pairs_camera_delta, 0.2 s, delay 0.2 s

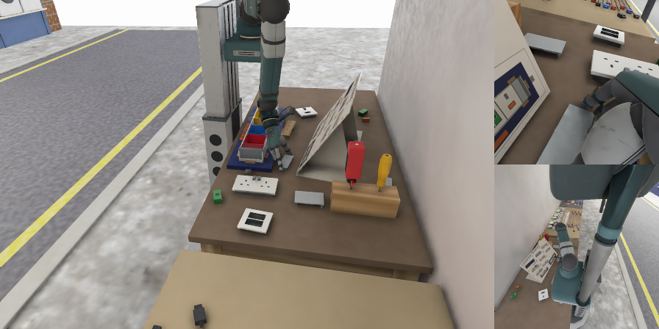R 145 -14 1257, 47 82 31, -39 51 -77, 72, tips 15 -13 123, 15 105 124, 6 43 74. Base. Camera 688, -3 -84 -54

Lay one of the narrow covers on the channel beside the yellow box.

position x=+0 y=+0 z=+0 rotation rx=+0.0 ry=+0.0 rz=-0.1 grip=-15 thumb thumb_x=+0 thumb_y=+11 thumb_z=+2 index index_x=+0 index_y=-6 index_z=+1 middle middle_x=+0 middle_y=+0 middle_z=+0 | base forward=+0 left=+0 turn_left=+0.0
